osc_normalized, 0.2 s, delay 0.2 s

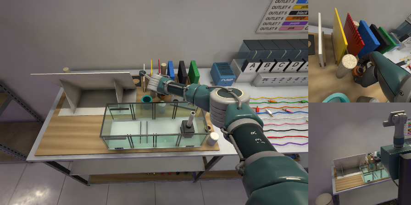R 708 -49 49, 9 11 -99, 76 -65 0, 29, tips 15 25 124, 24 68 125, 6 69 125, -9 41 58, -21 40 52. Base. Head 0 52. Camera 131 -2 708, 62 0 -79, 0 -100 0

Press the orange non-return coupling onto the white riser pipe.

[-0.079, -0.040, 0.233, -0.006, 0.006, 0.000, 0.72, 0.003, 0.010, -0.003, -0.003, -0.006, -0.003, -0.002, -0.007, -0.004, 0.000, 0.000, 0.000, 0.000, 0.000, 0.000, 0.000, 0.000, 0.000, 0.000, 0.000]
